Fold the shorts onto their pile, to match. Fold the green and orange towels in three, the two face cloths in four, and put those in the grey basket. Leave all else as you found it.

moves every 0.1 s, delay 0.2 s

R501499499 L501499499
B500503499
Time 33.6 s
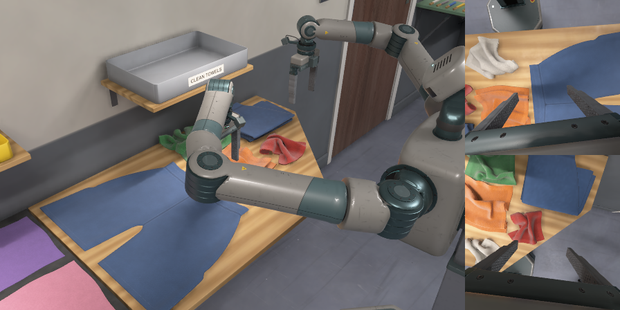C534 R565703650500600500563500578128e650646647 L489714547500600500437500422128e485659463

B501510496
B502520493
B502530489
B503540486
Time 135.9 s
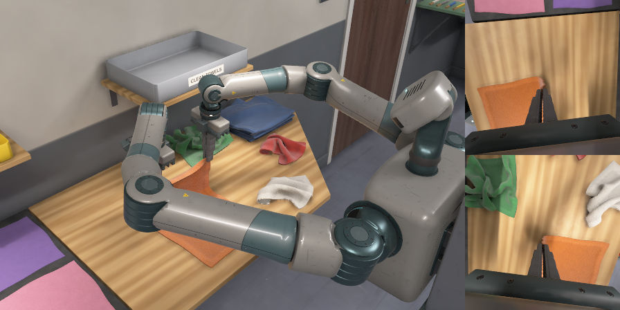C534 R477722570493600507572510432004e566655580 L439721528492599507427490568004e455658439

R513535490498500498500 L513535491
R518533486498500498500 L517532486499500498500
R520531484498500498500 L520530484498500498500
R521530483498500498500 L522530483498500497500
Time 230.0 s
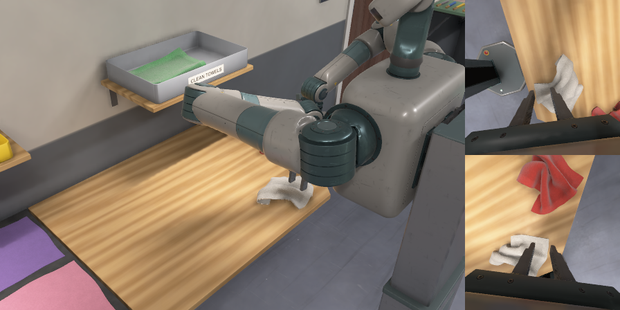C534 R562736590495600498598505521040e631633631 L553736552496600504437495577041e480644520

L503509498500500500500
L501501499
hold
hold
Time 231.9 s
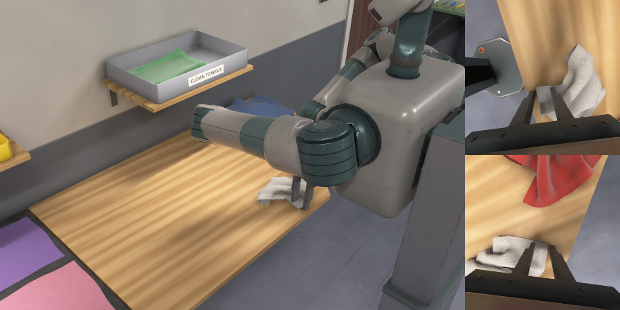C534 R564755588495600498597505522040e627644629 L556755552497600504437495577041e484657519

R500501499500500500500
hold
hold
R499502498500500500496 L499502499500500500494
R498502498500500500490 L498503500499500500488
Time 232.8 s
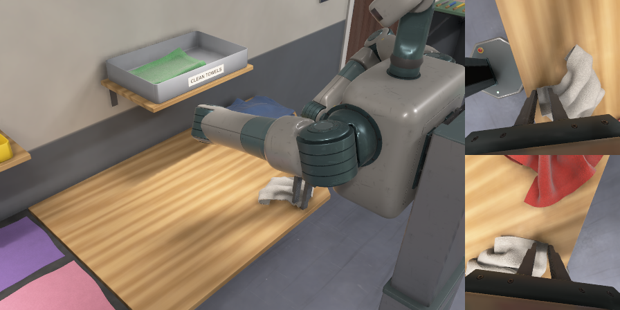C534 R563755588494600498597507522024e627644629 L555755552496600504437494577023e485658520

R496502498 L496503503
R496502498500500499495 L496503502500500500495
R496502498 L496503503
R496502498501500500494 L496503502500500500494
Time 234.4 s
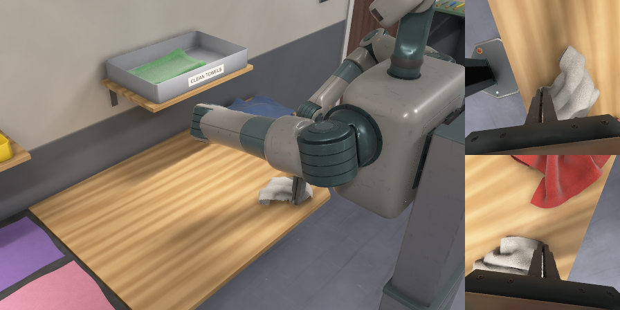C534 R559755587494600499598506521004e623645629 L553755555497600503437495578004e484657519

R497458498500512499500 L476458490500498500500e476466489
R492459496500514499500 L471458490500497500500
R485460496500515500500 L468461491500497500500
R482462496500514500500 L466463491500497500500
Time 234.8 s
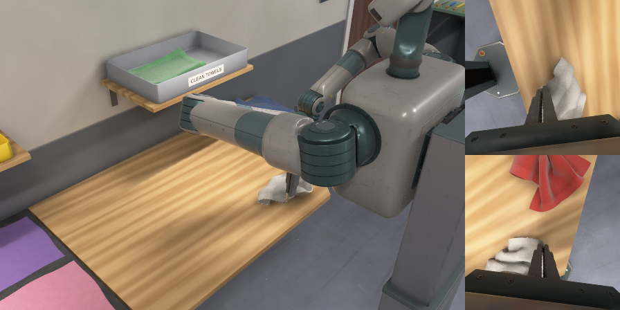C534 R559743588495600499599505511004e626638630 L546743553497600504436495577004e477648517

R480463495500514500500 L465464491
R479464494500513500500 L464464490500497500500
R478465493500514500500e479482499 L463465490
R477466492500513500500e478481499 L463466489499497500500
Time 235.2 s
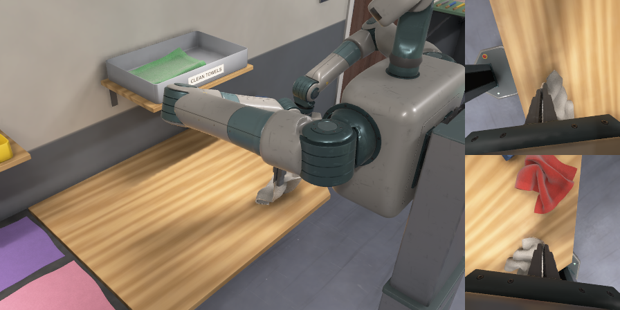C534 R553730587495600500600505494004e623633631 L534730551497600504434495575004e467638510

R475467491500513500500 L462467490
R474467490500513500500 L462467490499498500500
R472468490500512500500 L461468490500498500500
R471468489500512500500 L461469489500497500500e480474465
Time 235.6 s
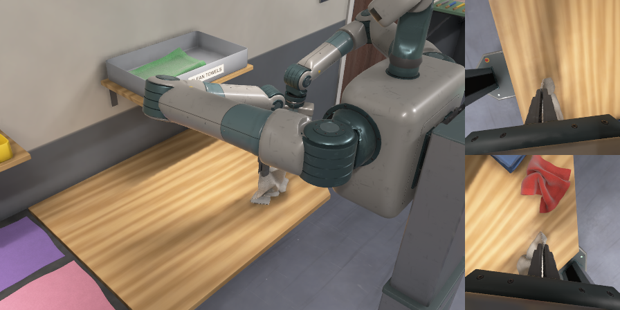C534 R545719585495600501598505479004e616626631 L521719548497600503432495573004e458628501

R470469489500512500500 L460469489
R470470488500512500500e469483492 L460470490500498500500
R468470489500512500500e468482491 L459471490500498500500
R467471489500512500500e468482490 L459472491
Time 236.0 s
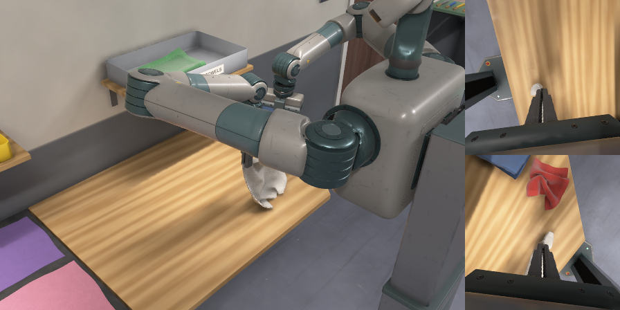C534 R535709582495600501594505466004e607621629 L508708546497600503430495571004e451619489

R466472490500511500500e469483489 L458472492500498500500
R465473490500510501500 L457473492
R465474491500510501500 L457473493500498501500
R464474491500510501500 L458475493500498501500
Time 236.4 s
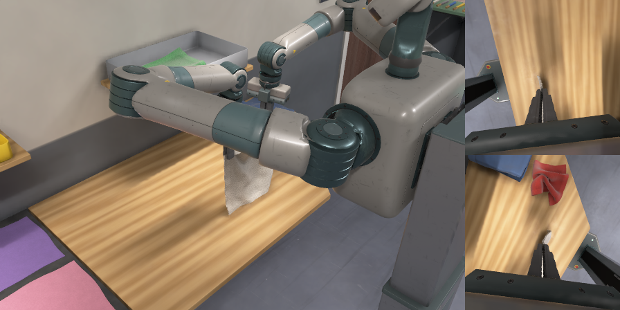C534 R524699580496600502588505453004e596615626 L493699544497600503429495570004e446612477

R468478492500509500500 L463478495
R473483494500508500500 L470483495
R481488496 L478488496500499500500
R487492498501504501500 L485492498
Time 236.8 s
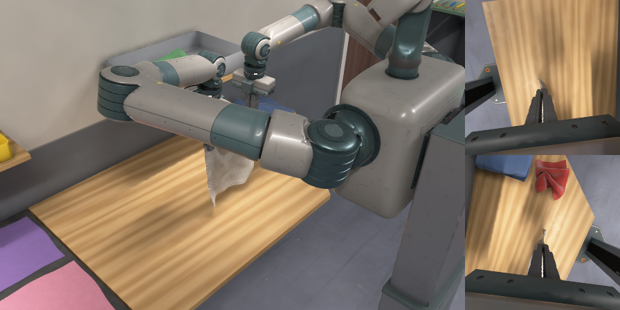C534 R512691577496600502583505444004e586610622 L479691542496600504428495569004e443608467

R493495498 L492495499
hold
R500499500500501500500
hold
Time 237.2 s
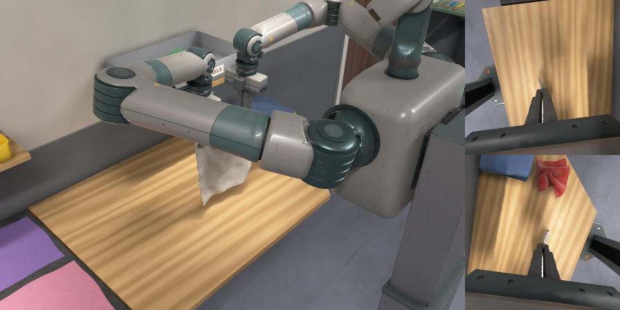C534 R507688577496600503580505441004e581608620 L474689542497600503427495568004e442608463

hold
hold
R502499499
L502499500500499500500
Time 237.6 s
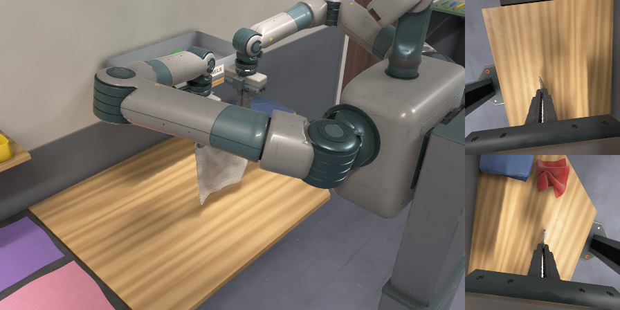C534 R507688577496600503580505440004e581608619 L474688542496600503427495568004e442607463

hold
hold
L502499500
hold
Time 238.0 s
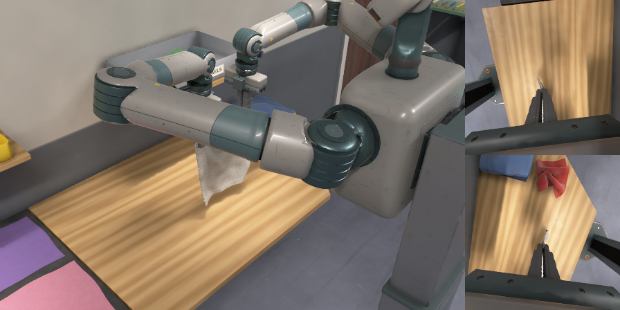C534 R507688577496600503580505440004e581608620 L474688542496600503427495568004e442607463

hold
hold
hold
hold
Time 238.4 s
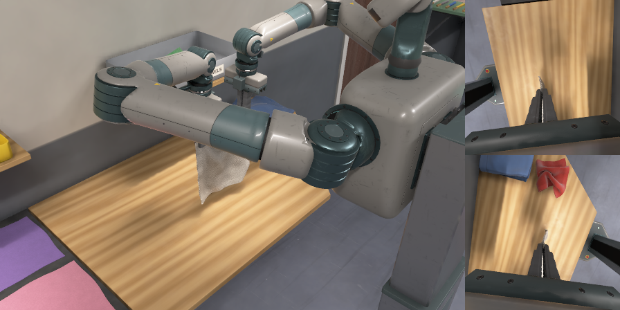C534 R507688577496600503580505440004e581608620 L474688542496600503427495568004e442607463

hold
hold
hold
hold
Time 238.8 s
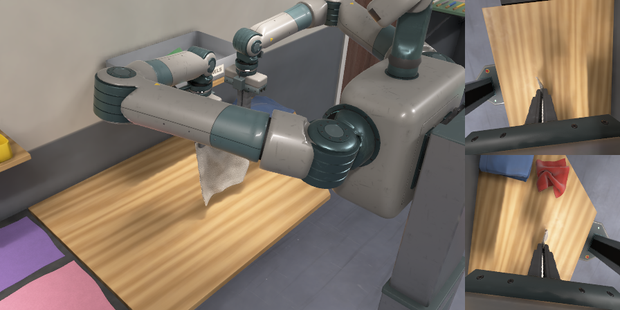C534 R507688577496600503580505440004e581608620 L474688542496600503427495568004e442607463

hold
hold
hold
hold
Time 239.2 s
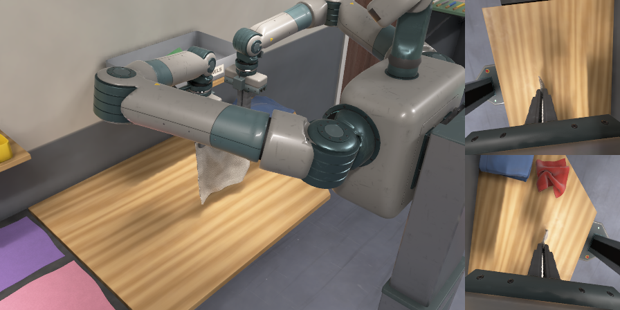C534 R507688577496600503580505440004e581608620 L474688542496600503427495568004e442607463

hold
hold
hold
hold
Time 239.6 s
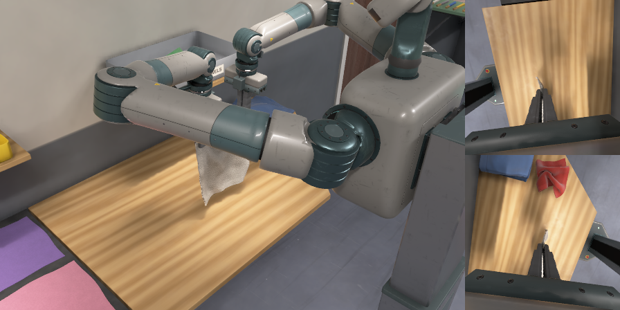C534 R507688577496600503580505440004e581608620 L474688542496600503427495568004e442607463

hold
hold
hold
hold
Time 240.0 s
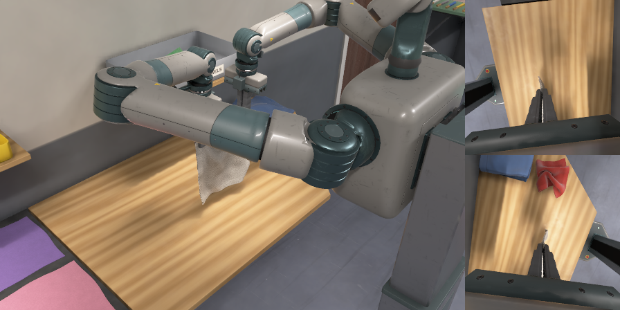C534 R507688577496600503580505440004e581608620 L474688542496600503427495568004e442607463

hold
hold
hold
hold
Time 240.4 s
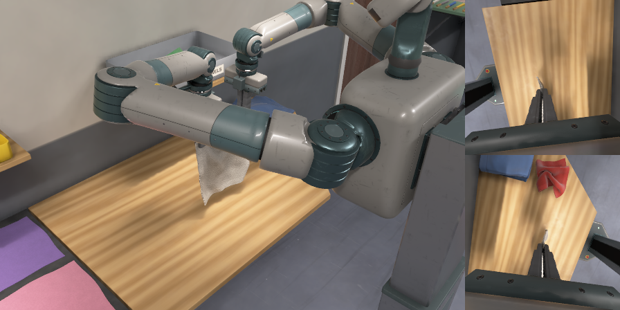C534 R507688577496600503580505440004e581608620 L474688542496600503427495568004e442607463

hold
hold
hold
hold
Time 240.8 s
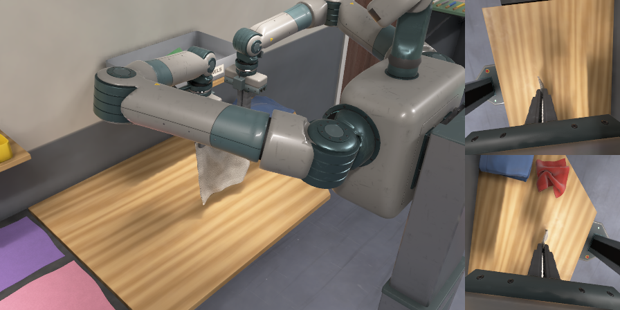C534 R507688577496600503580505440004e581608620 L474688542496600503427495568004e442607463

R495500505501501501500 L495500503501500502500
R489501511502502503500 L488501508502500503500
R481504519504503506500 L478504515505500506500
R475507525506505509500 L471507521507500508500e500505504
